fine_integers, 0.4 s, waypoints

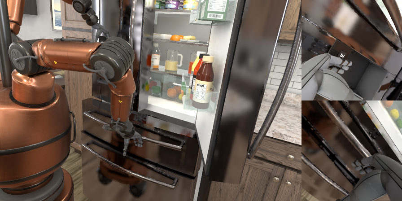R 356 -326 750, 1 0 -100, 97 25 1, 81, tips 13 -11 103, 18 89 104, 3 90 105, -11 90 102. L 427 38 1181, 0 0 -100, -100 0 0, 81, tips 13 10 103, 18 -89 104, 3 -89 105, -11 -90 102. Camera -184 -948 1270, 68 66 -32, 71 -70 8
35560,-32582,74958,19145,24789,136,8060,1260,-1055,10321,1775,8900,10427,343,8988,10486,-1055,8991,10218,42737,3821,118099,-22214,22210,8,8060,1261,1029,10332,1776,-8899,10427,336,-8948,10526,-1057,-9013,10209

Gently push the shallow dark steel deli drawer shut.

38619,-31773,73854,19177,24848,-56,8060,1251,-1032,10330,1776,8897,10428,349,8970,10488,-1056,8988,10219,42746,3851,118093,-22211,22216,6,8060,1260,1029,10332,1776,-8899,10427,336,-8948,10526,-1057,-9013,10209
